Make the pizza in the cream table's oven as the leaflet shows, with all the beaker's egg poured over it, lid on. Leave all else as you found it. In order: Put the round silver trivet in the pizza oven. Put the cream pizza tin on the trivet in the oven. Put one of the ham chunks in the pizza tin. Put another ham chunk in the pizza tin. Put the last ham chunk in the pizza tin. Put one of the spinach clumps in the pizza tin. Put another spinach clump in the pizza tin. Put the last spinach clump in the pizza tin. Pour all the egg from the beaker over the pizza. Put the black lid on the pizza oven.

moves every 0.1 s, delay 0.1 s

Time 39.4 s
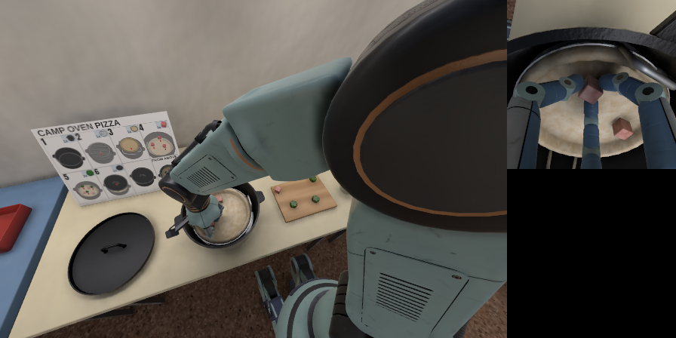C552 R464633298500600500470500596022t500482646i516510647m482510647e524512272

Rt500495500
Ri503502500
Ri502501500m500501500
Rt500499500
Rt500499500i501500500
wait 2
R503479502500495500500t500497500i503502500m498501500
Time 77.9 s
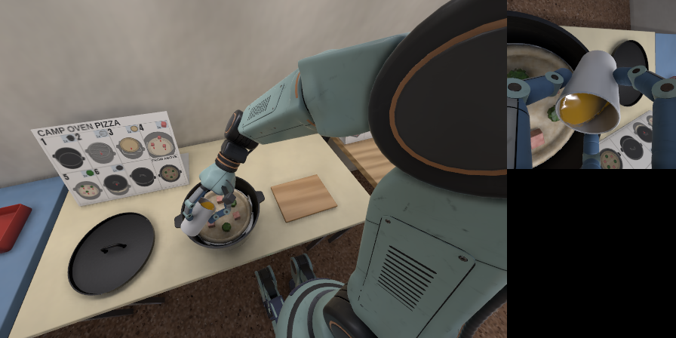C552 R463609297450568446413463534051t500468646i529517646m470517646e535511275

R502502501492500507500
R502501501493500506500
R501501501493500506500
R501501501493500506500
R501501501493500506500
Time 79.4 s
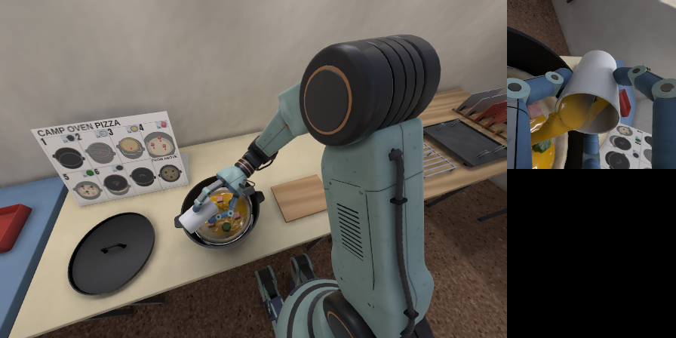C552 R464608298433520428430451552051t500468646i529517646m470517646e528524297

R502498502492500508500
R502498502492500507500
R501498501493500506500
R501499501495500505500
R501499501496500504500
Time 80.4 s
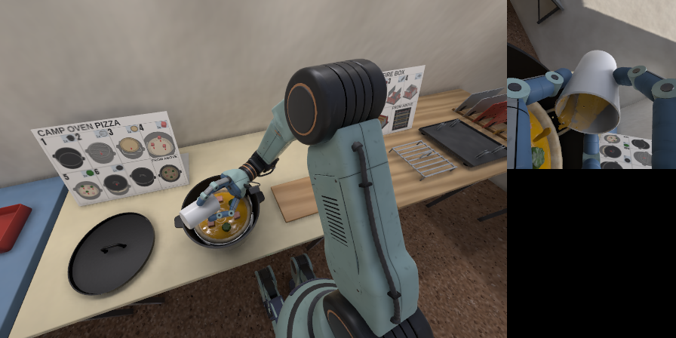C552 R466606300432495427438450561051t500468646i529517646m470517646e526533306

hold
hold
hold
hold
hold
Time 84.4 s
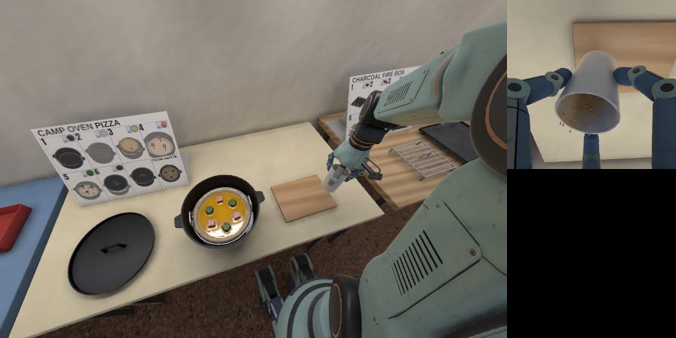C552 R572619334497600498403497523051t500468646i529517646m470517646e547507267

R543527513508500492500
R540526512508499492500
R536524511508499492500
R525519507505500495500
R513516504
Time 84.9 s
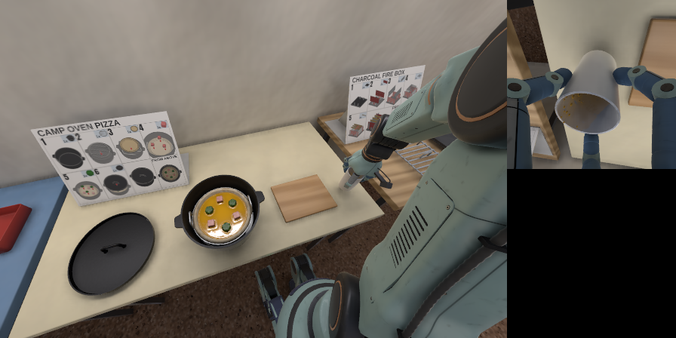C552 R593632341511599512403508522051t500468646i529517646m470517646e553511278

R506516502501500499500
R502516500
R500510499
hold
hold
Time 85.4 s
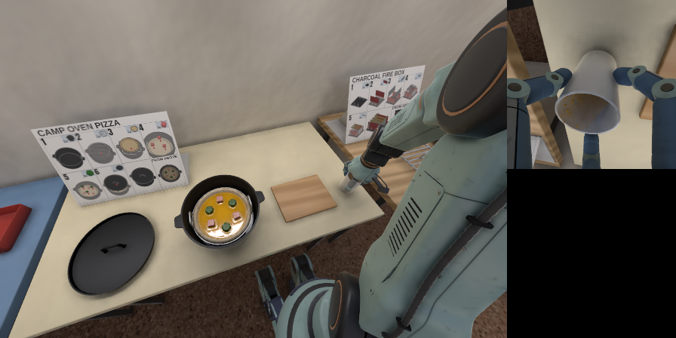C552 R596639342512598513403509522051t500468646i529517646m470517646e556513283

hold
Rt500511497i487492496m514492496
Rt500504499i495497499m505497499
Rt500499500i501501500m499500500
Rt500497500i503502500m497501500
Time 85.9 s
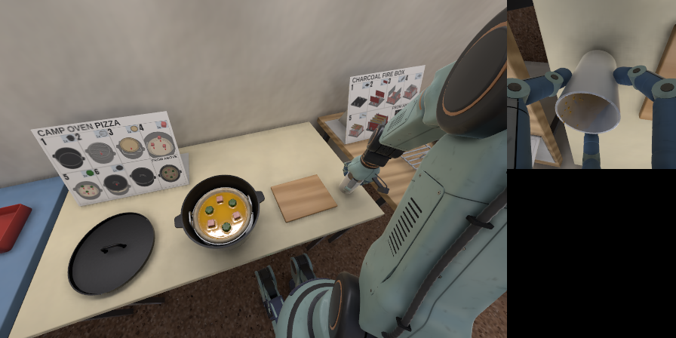C552 R596639342512598513403509522051t500468647i530518647m470517647e556513283

Rt500495500i504502500m496502500
Rt500482500i514508500m486508500
Rt500481500i515508500m485509500
hold
Rm495504500
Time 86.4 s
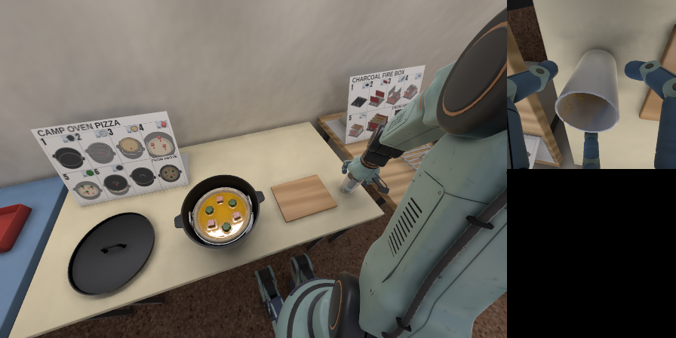C552 R596639342512598513403509522080t500452647i541524647m458524647e556513283

Ri502501500
hold
hold
hold
hold
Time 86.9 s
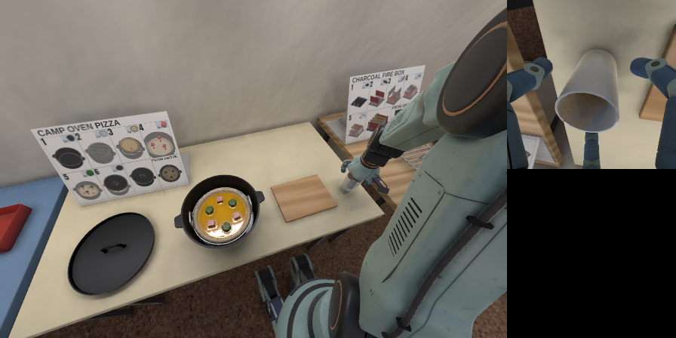C552 R596639342512598513403509522092t500446647i547527647m453527647e556513283

hold
R499477500500503500500t500506500i495497500m504497500
R494456499500506501500t500512500i490494500m509494500
R481454494499507501500t500512500i490494500m509494500
R468462491499507502500t500512500i490494500m510494500
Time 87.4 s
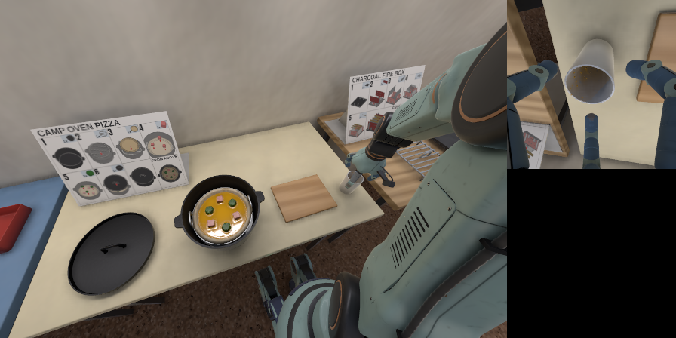C552 R593627341512598513404508528078t500454647i541524647m458524647e553510277

R458470489499507502500t500512500i489494500m511494500
R454479488500505501500t500511500i489494500m511494500
R450485487500504501500t500503499i496498499m504498499
R448490486499504502500t500505499i493496498m507496498
R447494486499506502500t500502500i497498499m503498499
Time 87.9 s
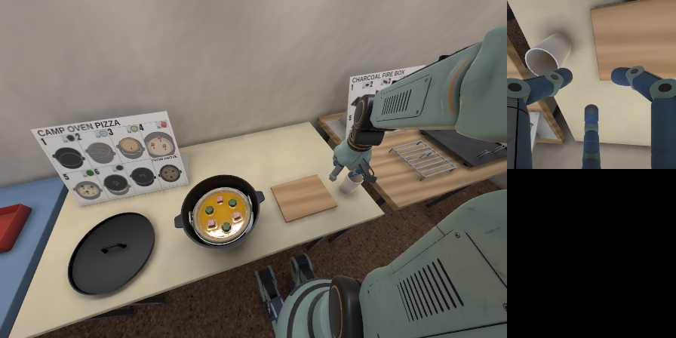C552 R570613335512599511408507538050t500467646i528516646m471517647e544505258

R447496486499509503500t500505499i494496498m507496498
R447499486499509503500t500499501i501501501m499501501
R446501486499509503500t500502500i497498500m503498500
R446501486500508503500t500499500i502501501m498501501
R447501486499507503500
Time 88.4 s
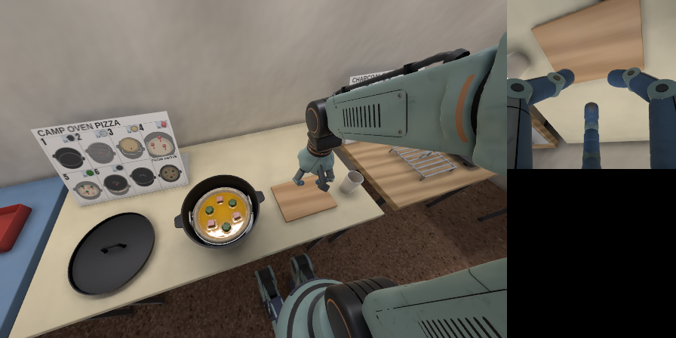C552 R544612328511599508414505551042t500470646i525514646m475515646e546504249

R446501486499506503500i502501501
R446501486499506503500t500499501
R446501486499506503500
R446501485499507502500
R446501486499507502500
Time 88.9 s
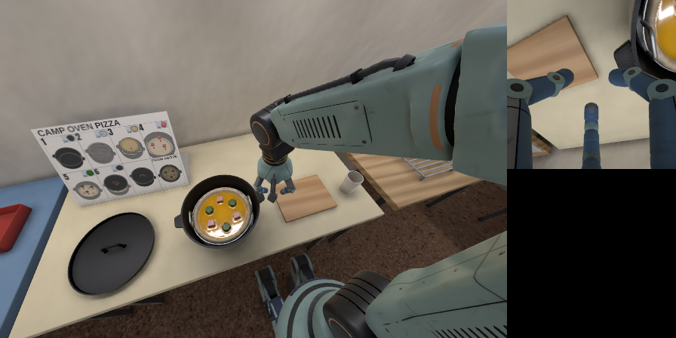C552 R515612320509599507421503561044t500470647i526515647m474515646e549505253

R445501485499506503500
R446502486499506503500
R447501486499506503500
R446501485499507502500
R446501485499507502500
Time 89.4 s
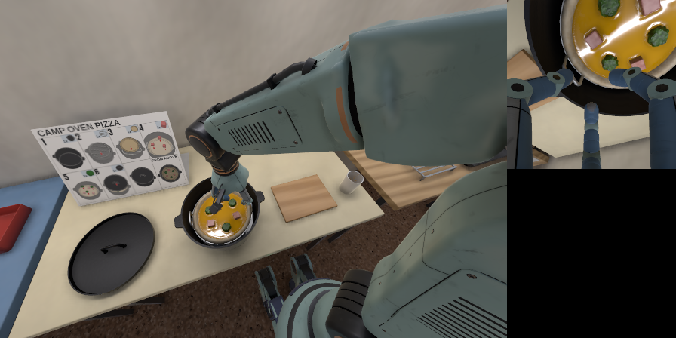C552 R486612312508600505429502571044t500470647i526515647m474515646e542507263

R446502485499506502500
R447502486499506503500
R446501486499506503500
R447501485499507502500
R447502485499508502500
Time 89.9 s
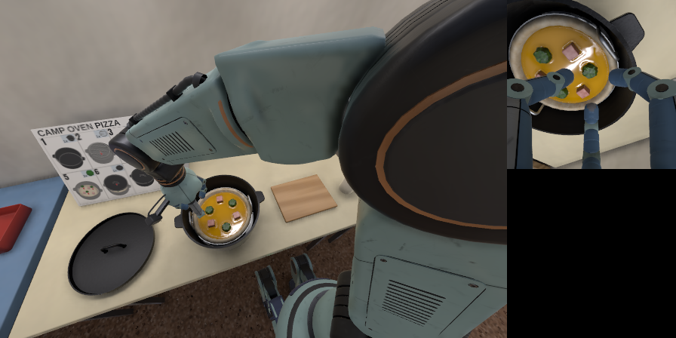C552 R454612304506600503440501580044t500470647i526515647m474515646e525512270

R447502485499509503500
R447503486499509503500
R447506486500509503500
R448510486500507502500
R449512486500505502500
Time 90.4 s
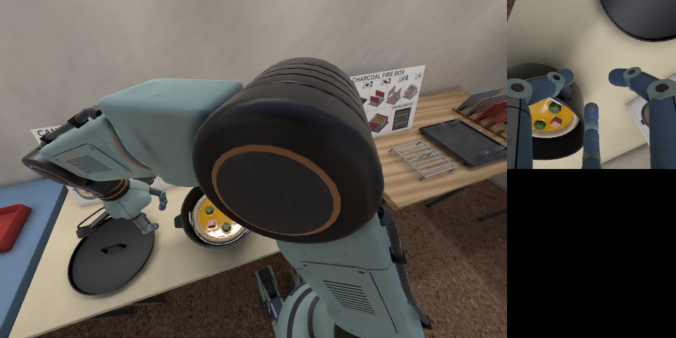C552 R425613296503600502454500589044t500470647i526515647m474515646e505521272

R450516486499504502500
R451519486499504502500
R452522487500505502500
R452524487500506502500
R453525488500506502500
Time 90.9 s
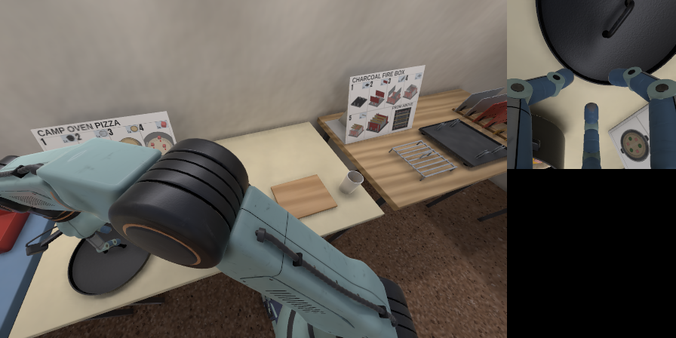C552 R401622289502600501462500592044t500470647i526515647m474515646e483539271

R456524488500506502500
R472516493
hold
hold
hold
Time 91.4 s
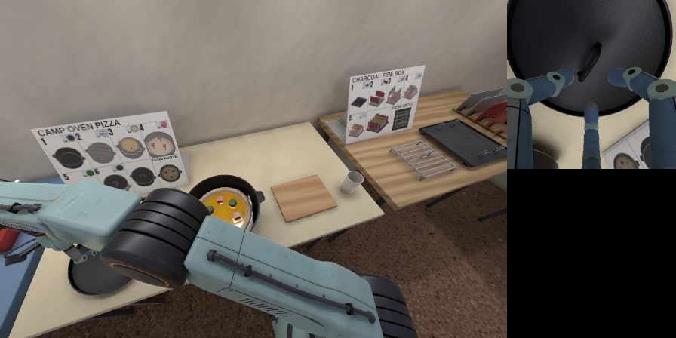C552 R384631284500600501469500595044t500470647i526515647m474515646e468559268

R500513500500501500500t500506500i495497500m504498500
R500524500499502500500
R501526500t500506500m504498500
R501524501500501500500t500506500i495497500m504498500
R501520501t500506500i495497500m504498500
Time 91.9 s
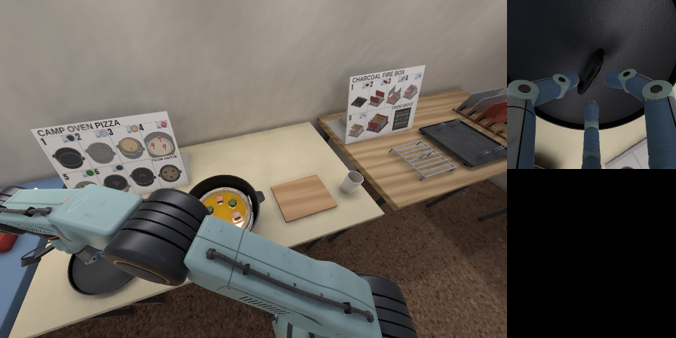C552 R384640284500600500471500596033t500476647i521512647m478513646e468560268

R500516500t500506500i495497500m504498500
R500508500t500506500i495497500m504498500
Rt500506500i495497500m504498500
R500500500t500506500i495497500m504497500
Rt500506500i495497500m504497500
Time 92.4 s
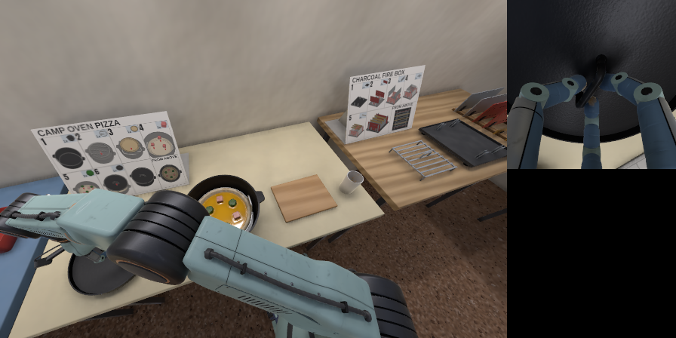C552 R384646284500600500471500596017t500486647i514508647m483510647e467562269

Rt500506500i495497500m504497500
Rt500506499i495497499m504498500
Rt500501499i495497499m504498500
Ri495497500m504498500
Ri496498500m504497500
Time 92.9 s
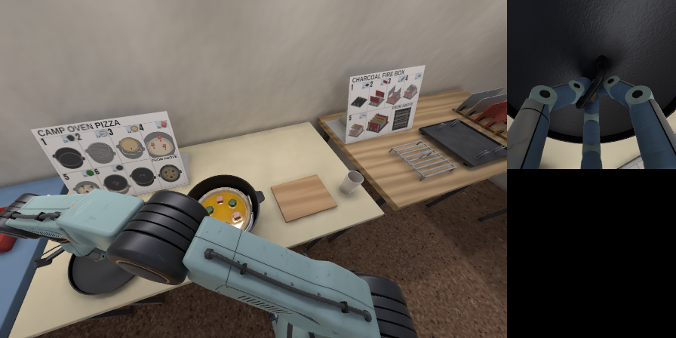C552 R384646284500600500471500596004t500491647i507504647m489506647e467562269

Rm505497500
Rm505497500
hold
Rt500513493i483491488m515492489
Rt500524485i470483474m528485475
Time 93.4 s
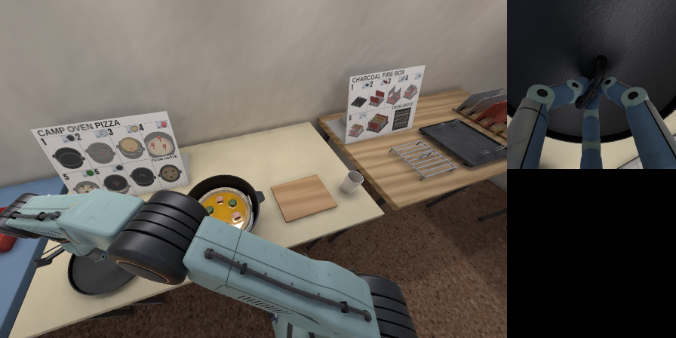C552 R384646284500600500471500596001t500490647i506503648m493504648e467562269

Rt500531477i463479461m535481463
Rt500529478i464480462
Ri464480463m533482466
hold
R500496501t500528479
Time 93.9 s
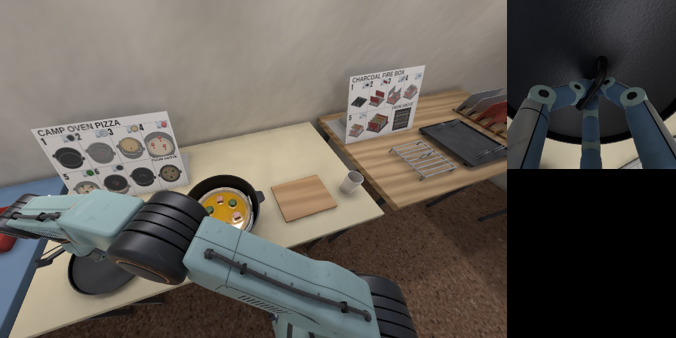C552 R384646284500600500471500596000t500493645i504501646m495502645e467562269

R502482501
R506465502
R514451504
R524444506
R530445508
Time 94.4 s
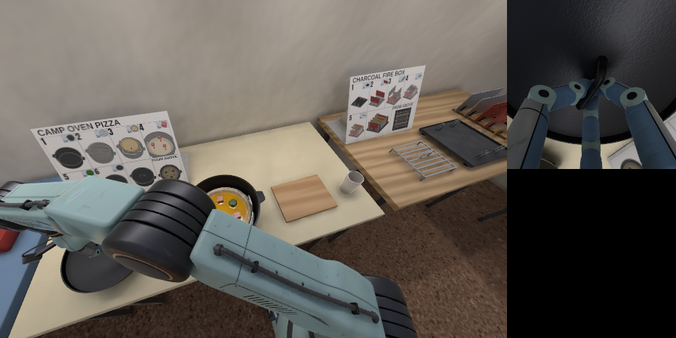C552 R389633285500600500471500596000t500493645i504501646m495502645e471555269

R532451508500499500500
R537460509
R541466510
R546474512
R549480513500499500500
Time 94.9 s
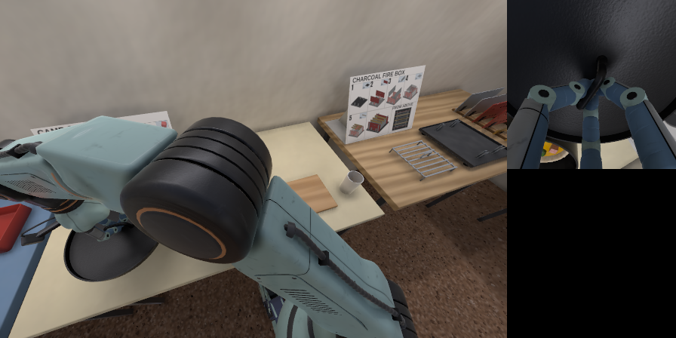C552 R408613291500600500470499595000t500493645i504501646m495502645e489532271

R550486513
R550490513499499499500
R549493513499499499500
R550494513500499499500
R551494513
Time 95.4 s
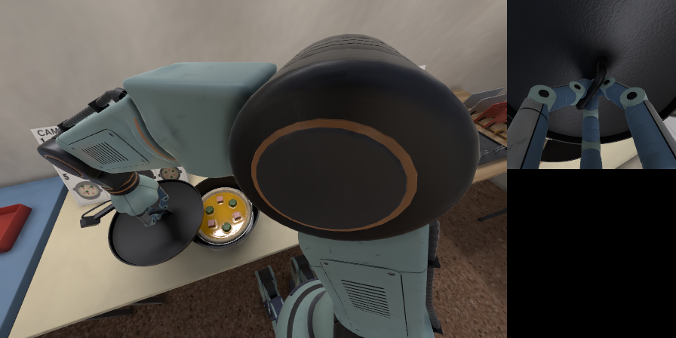C552 R435610298500600500469500595000t500493645i504502646m495502645e511518272

R551494513
R550494514500499499500
R549495514
R543495511
R537494509
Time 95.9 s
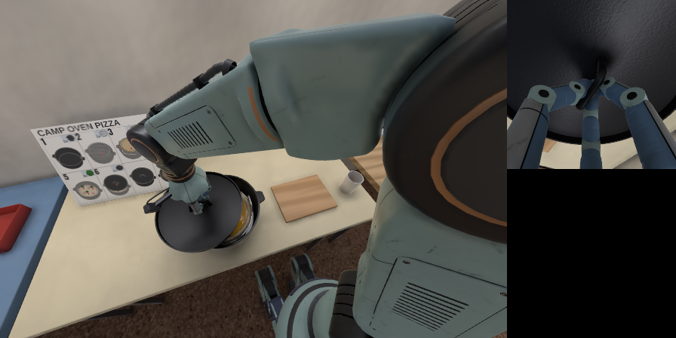C552 R460610305500600500467500595000t500493645i504502646m495502645e530510268

R527494507500499499500
R518494505
R510495502
R503494501500500500500
hold
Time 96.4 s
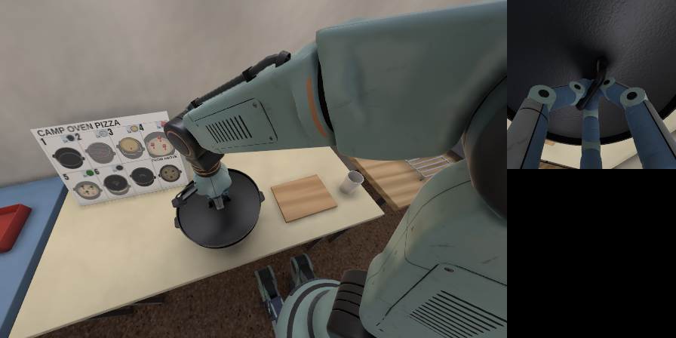C552 R474610308500600500467500594000t500493645i504502646m495502645e538508265

hold
R500498499
R501502499
R501503499
R500503499
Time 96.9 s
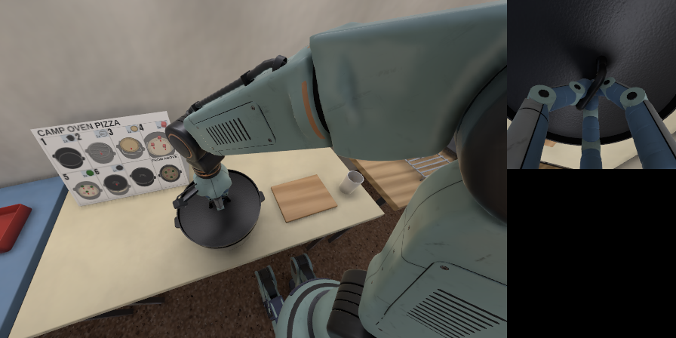C552 R474612308500600500467500594000t500493645i504502646m495502645e538508265

R500503499
R501502499
R501499500
hold
hold
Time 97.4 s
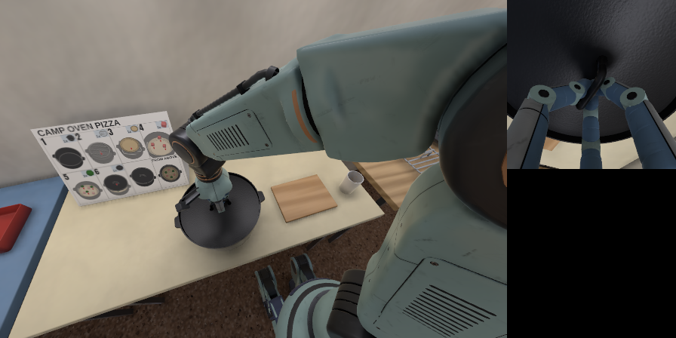C552 R474615308500600500467500594000t500493645i504501646m495502645e536508267

R500501500t500523483i469483469m529485472
Rt500500495i492496490m507497491
Rt500477501i523514500m477514501
R501499499t500465502i530518501m469519502
Rt500467503i533520503m469519504
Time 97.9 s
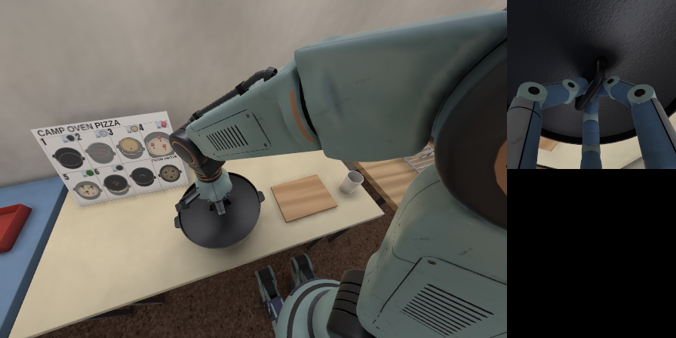C552 R473615308500600500467500594015t500481645i512506644m487507644e536508267

hold
Ri510506500
hold
hold
hold
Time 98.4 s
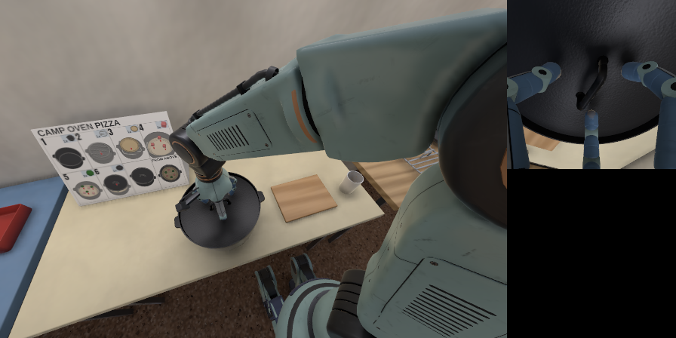C552 R474615308500600500467500594073t500455646i539522646m462522647e536508267

R501488499
R502466498
R507451494
R515450488
R521455483
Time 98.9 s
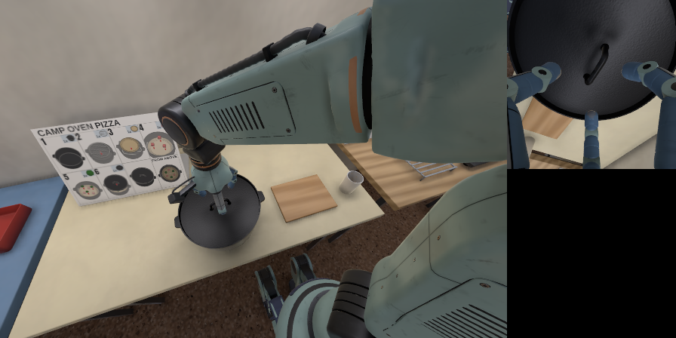C552 R476600306500600500466500594074t500455646i539522646m461522647e542506262

R525458479
R521468482
R510486491
R502498498
hold
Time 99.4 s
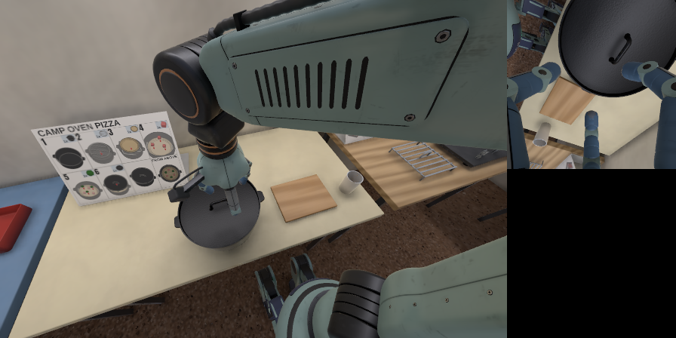C552 R485584298500600500466500594074t500455646i539522646m461522647e557505252

hold
hold
hold
hold
hold
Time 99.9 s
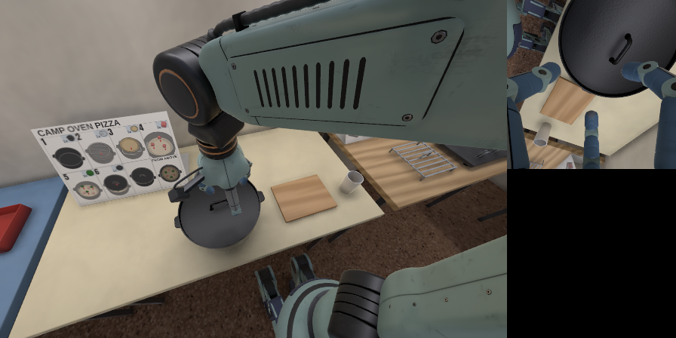C552 R485584298500600500466500594074t500455646i539522646m461522647e557505252

hold
hold
hold
hold
hold
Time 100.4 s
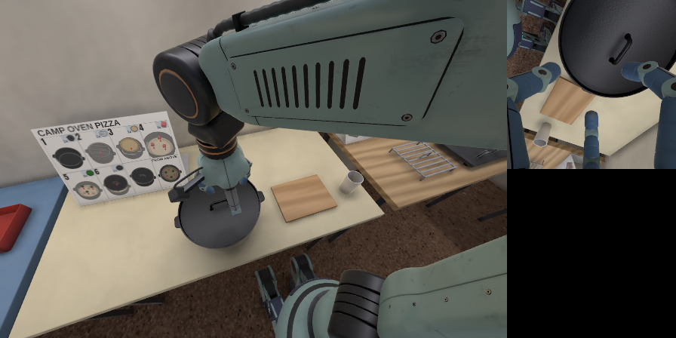C552 R485584298500600500466500594074t500455646i539522646m461522647e557505252

hold
hold
hold
